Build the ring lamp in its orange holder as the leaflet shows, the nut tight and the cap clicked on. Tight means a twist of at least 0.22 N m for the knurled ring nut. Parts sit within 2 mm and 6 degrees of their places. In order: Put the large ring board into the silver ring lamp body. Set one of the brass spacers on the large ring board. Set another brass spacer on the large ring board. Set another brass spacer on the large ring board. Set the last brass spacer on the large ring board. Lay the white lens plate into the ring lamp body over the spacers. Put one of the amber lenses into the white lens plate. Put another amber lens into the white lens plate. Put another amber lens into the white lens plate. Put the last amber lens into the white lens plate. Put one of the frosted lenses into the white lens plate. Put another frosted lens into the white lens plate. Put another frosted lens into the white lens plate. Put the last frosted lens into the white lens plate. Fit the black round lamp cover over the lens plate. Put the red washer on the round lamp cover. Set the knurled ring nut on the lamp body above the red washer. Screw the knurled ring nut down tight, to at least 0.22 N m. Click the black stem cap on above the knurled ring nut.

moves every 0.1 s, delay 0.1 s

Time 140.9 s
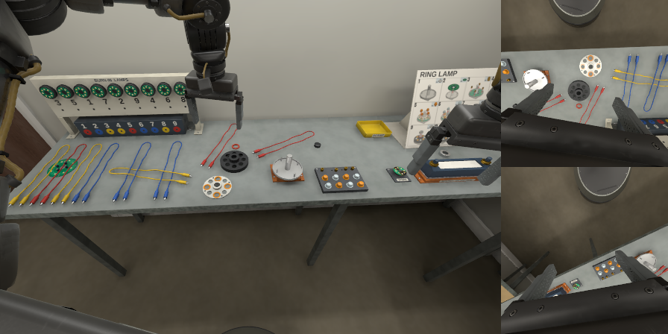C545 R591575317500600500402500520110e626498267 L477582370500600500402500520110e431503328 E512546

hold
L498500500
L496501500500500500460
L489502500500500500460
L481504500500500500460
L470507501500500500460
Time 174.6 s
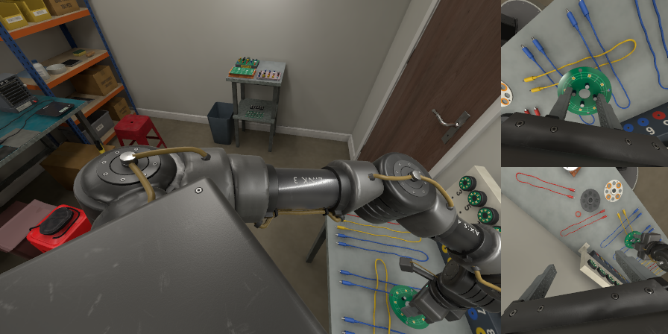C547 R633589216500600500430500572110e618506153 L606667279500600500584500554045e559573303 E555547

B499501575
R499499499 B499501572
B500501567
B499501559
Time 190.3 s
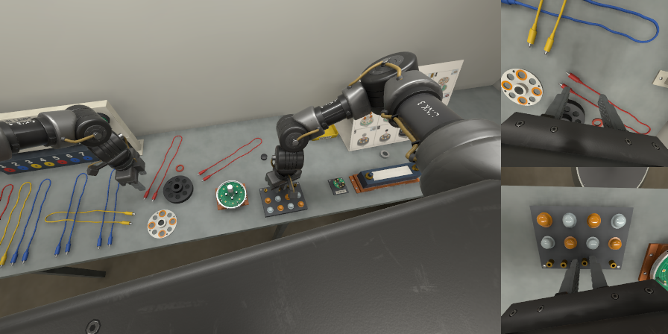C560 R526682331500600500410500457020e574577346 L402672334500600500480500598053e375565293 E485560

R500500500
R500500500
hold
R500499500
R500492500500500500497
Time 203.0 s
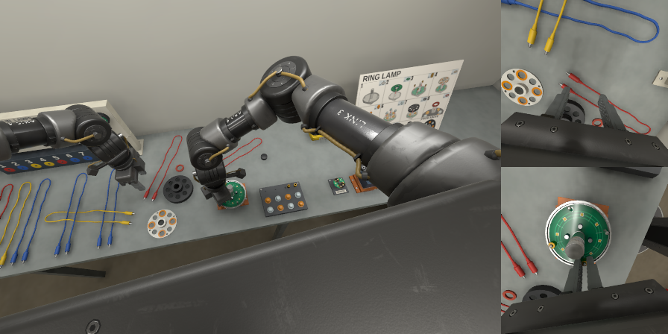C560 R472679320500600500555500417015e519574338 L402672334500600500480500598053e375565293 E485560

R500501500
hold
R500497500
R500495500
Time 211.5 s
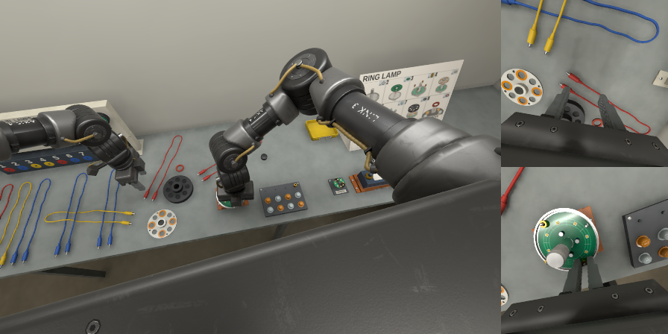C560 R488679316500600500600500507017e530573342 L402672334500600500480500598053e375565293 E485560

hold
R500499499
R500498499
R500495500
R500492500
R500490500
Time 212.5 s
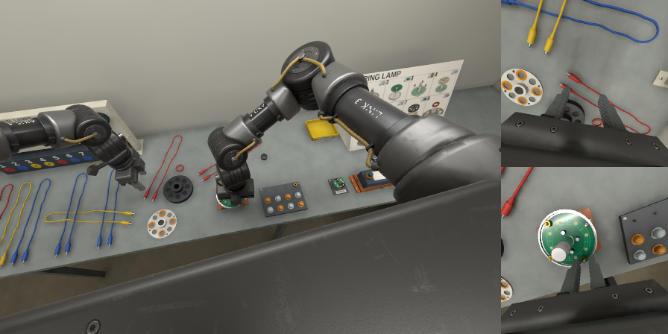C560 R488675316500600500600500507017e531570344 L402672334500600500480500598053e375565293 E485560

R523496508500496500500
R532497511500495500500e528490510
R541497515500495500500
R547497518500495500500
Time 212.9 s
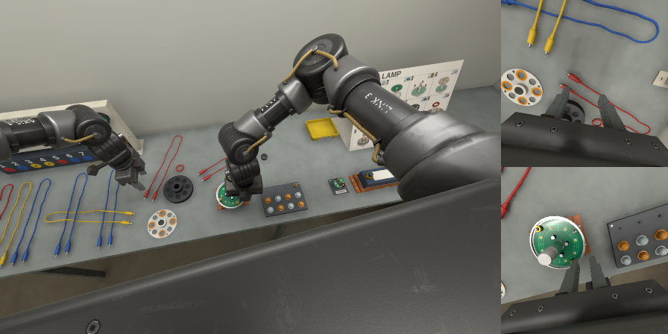C560 R498673320500600500599500513020e541566347 L402672334500600500480500598053e375565293 E485560

R553498519500496500500e562500508
R555500519500495500500e565502504
R556502519500495500500e568505499
R554503520500495500500e566503495
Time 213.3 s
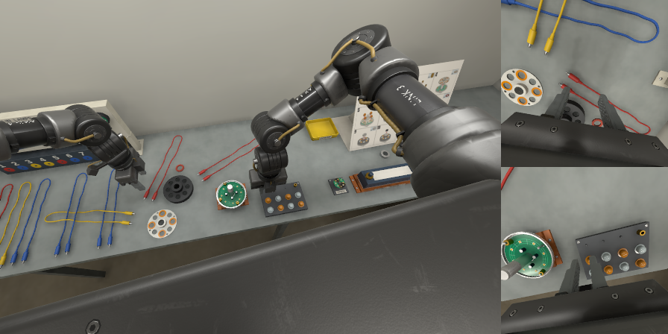C560 R518673327500600500598500519020e565566349 L402672334500600500480500598053e375565293 E485560

R549504517500495500500e558503492
R542505515500495500500
R533505512500495499500
R525505509500496499500e527504492
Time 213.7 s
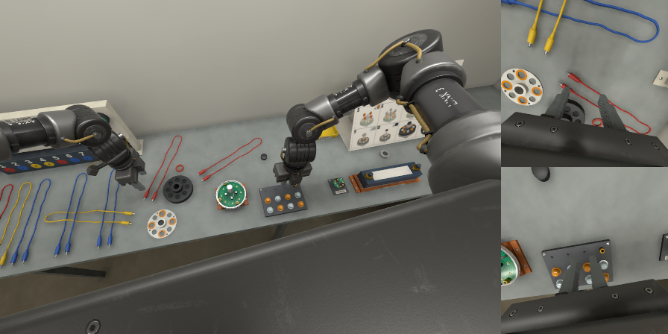C560 R536674334500600500597500526020e584567346 L402672334500600500480500598053e375565293 E485560

R514504506500497500500e519507493
R508504503e513509494
R503503501
hold
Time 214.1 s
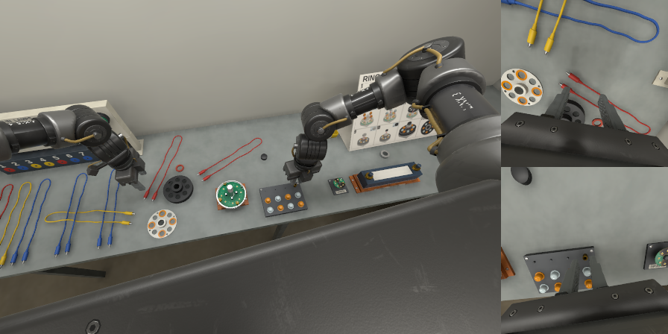C560 R541676336500600500596500529020e590569344 L402672334500600500480500598053e375565293 E485560

hold
hold
hold
hold
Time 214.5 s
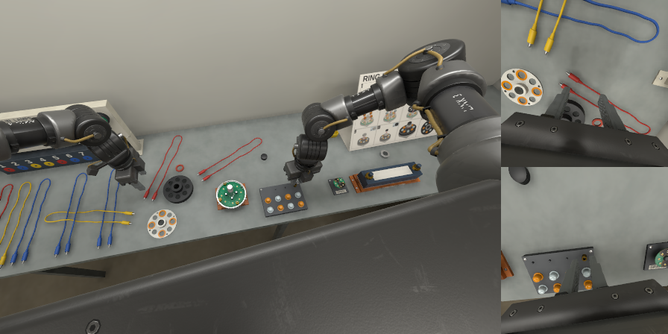C560 R541676336500600500596500529020e590569344 L402672334500600500480500598053e375565293 E485560

hold
R500506499
R500512498
R500516498
R500514499
R500508500
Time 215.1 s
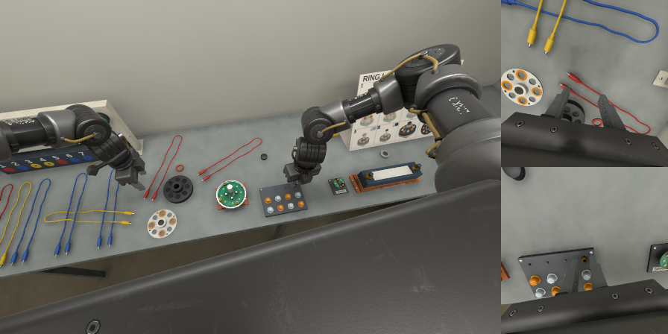C560 R541681335500600500596500529020e589573343 L402672334500600500480500598053e375565293 E485560

hold
hold
R500500499500500500489
hold
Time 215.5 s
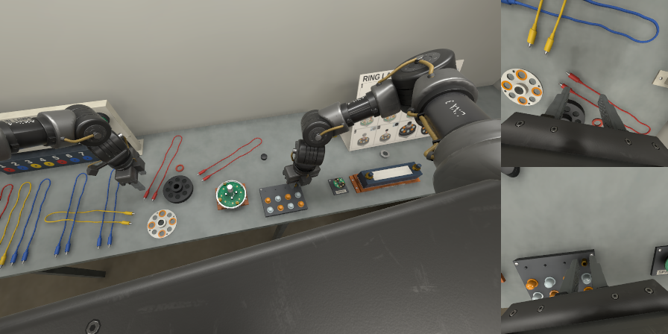C560 R541682335500600500596500529020e589574343 L402672334500600500480500598053e375565293 E485560

hold
hold
R500498500
R500489500500500500497
R499480500500499500500
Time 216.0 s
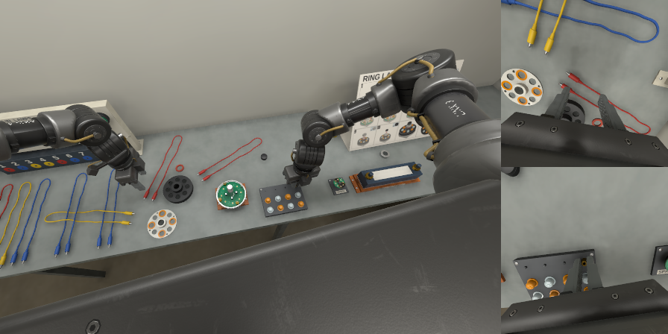C560 R541681335500600500596500529010e589573343 L402672334500600500480500598053e375565293 E485560

R495476500500495500500
R488477499500490500500
R478482498500485500500
R467487498500482500500
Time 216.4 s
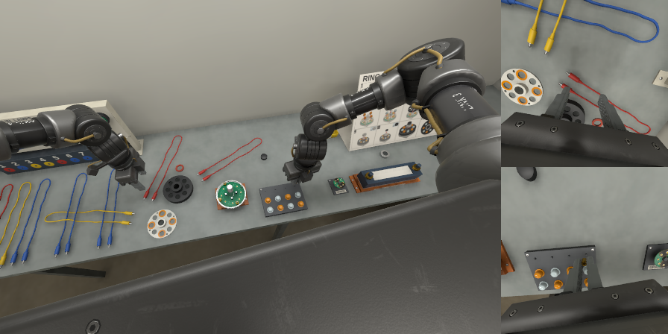C560 R539673335500600500593500537010e586567345 L402672334500600500480500598053e375565293 E485560

R456492498500480500500
R448493497500480500500e445496510
R441495496500480500500e437495508
R439496496500480500500e436496504
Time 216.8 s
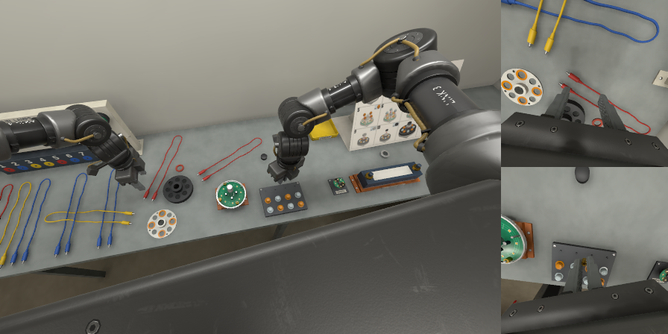C560 R521670334500600500580500560010e567566349 L402672334500600500480500598053e375565293 E485560

R441499495500480500500e439501499
R446500496500480500500
R456502497500480500500
R465502498500481500500
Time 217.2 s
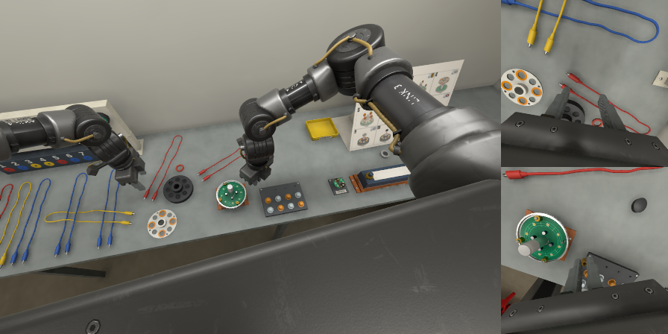C560 R500669332500600500561500579010e546566348 L402672334500600500480500598053e376565293 E485560

R478503498500485500500
R487503499501489501500
R495502500
hold
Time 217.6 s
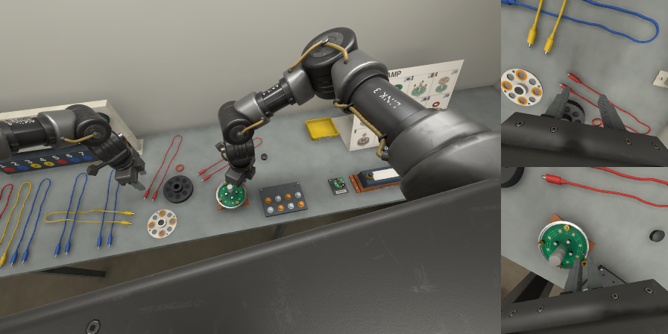C560 R491670332500600500545500589010e539566347 L402672334500600500480500598053e376565293 E485560

hold
hold
hold
hold
hold
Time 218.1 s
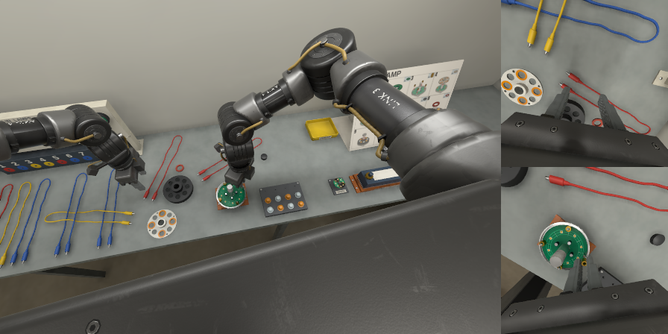C560 R491670332500600500544500590010e539566347 L402672334500600500480500598053e375565293 E485560

R500504499
R500509499
R500512499
R500511500
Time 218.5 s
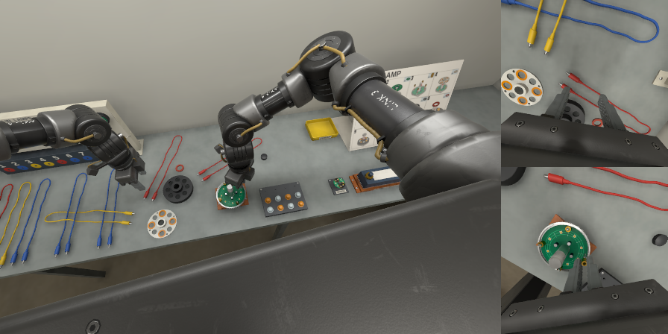C560 R491673332500600500545500590010e539568346 L402672334500600500480500598053e375565293 E485560

R500512500
R500512500
R500511500
R500508500
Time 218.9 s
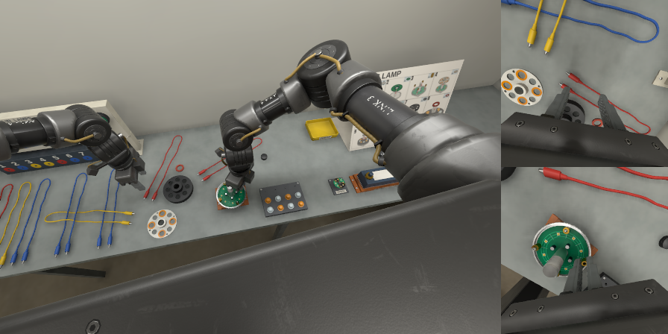C560 R491678332500600500545500590010e538572345 L402672334500600500480500598053e375565293 E485560

R500505500
hold
hold
R500500500500500500507
hold
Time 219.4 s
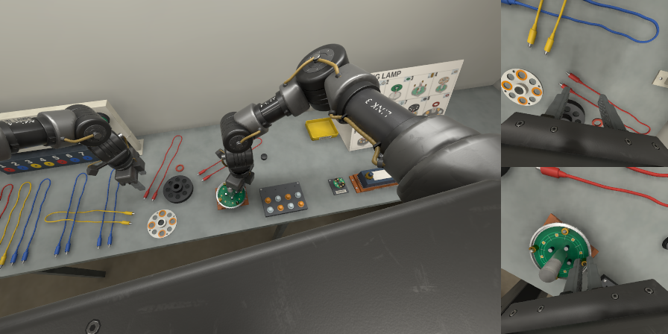C560 R491679332500600500545500590010e538573345 L402672334500600500480500598053e375565293 E485560

hold
hold
hold
R500498500 L501499498500502500500
R500495500 L503499494500504500489
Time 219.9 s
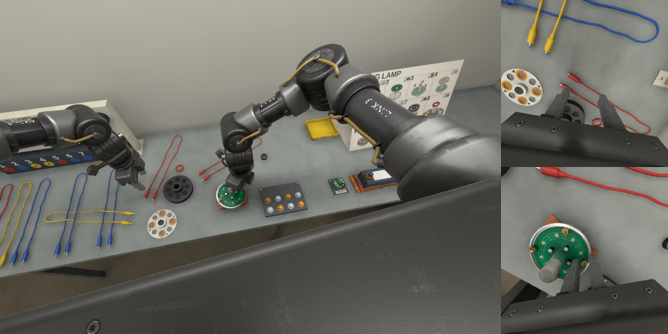C560 R491679332500600500545500590017e538573345 L402672334500600500480500598053e375565293 E485560

R500492500 L507499487500506500500
R501490499 L512500480500508500500
R501490499 L517501471500510500500
R502492500 L520502463500511500500
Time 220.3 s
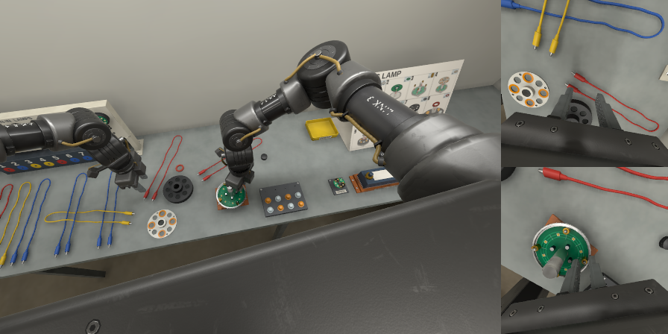C560 R491676332500600500545500590017e539570346 L405671329500600500489500599042e373565291 E485560

R507492502 L524504456500510500500
R514492505 L526507453500510500500e497508495
R523491508 L526509456500510500500e501508499
R532492511 L523510461499511500500e504510501
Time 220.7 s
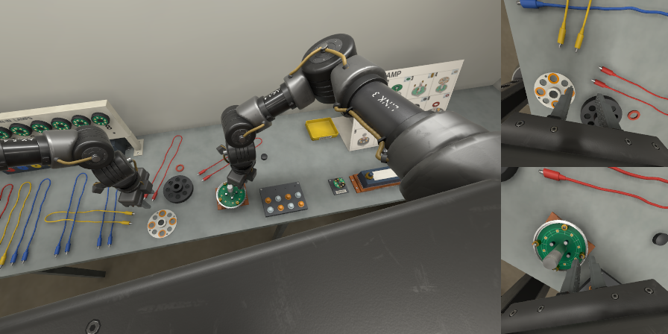C560 R494673333500600500545500590017e544568347 L415674312500600501503499600042e372567289 E485560

R542493514 L518509471499510500500
R549494517 L513509478500509500500
R554495518e551486504 L508509486500507500500
R556497518e553487501 L504508492
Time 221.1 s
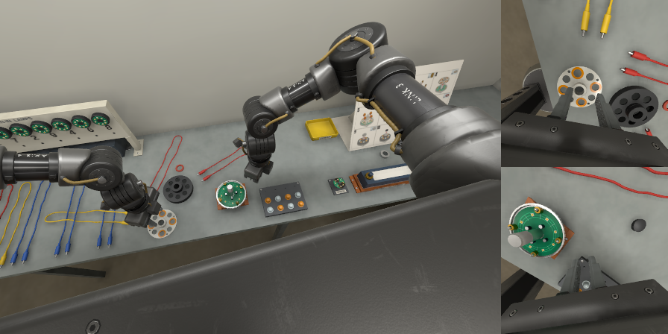C560 R511670338500600500544500590017e561563350 L421677301500600500516500599042e373571289 E485560

R556499518 L502505497
R555501518e555498493
R550502517e551503490
R543503514e544504489
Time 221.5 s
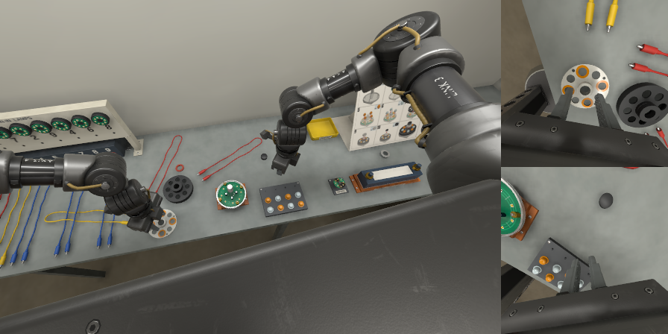C560 R532670345500600500544500590017e582561348 L422679300500600500518500598042e373572289 E485560

R534503511
R525503508 L499500500
R514503505
R508503503
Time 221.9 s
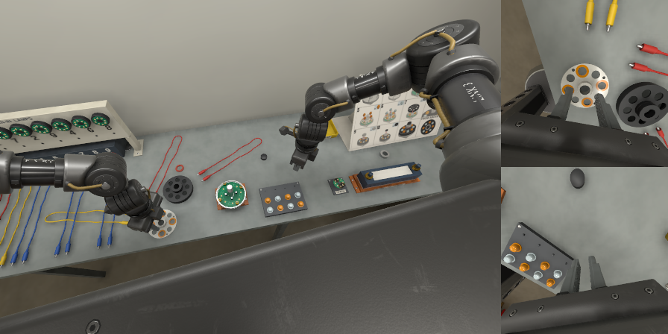C560 R544671350500600500544500590017e591562345 L422679300500600500518500598042e373573289 E485560

hold
hold
hold
hold
hold
